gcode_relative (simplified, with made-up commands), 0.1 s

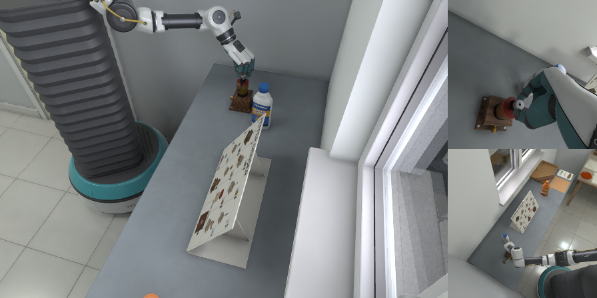R 573 -377 148, 0 0 -100, 58 -81 0, 6, tips 13 32 124, 16 60 126, 7 45 63, -10 43 56, -22 42 51. Base. Camera 184 -1305 873, 21 63 -75, 94 -33 -2

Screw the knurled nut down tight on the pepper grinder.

G91 G1 X0.0 Y0.0 Z0.0 A0.0 B0.0 C0.0 S0.0
M100 (thumb) -7.0 -16.2 5.1
M100 (index) -2.0 12.9 5.3
